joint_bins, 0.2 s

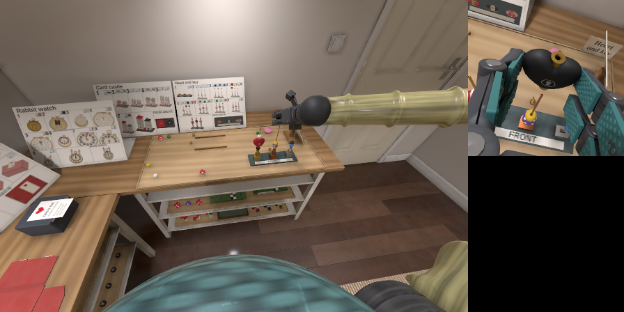R joints 137 63 44 133 47 56 84, 712 -285 262, 80 2 -60, 1 -100 -1, 53. Torso joints 576. Base. Head -7 45. Camera 131 -10 651, 70 -9 -71, -12 -99 0

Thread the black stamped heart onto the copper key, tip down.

128 130 127 129 129 127 125 102 128 128 128 128 128 128
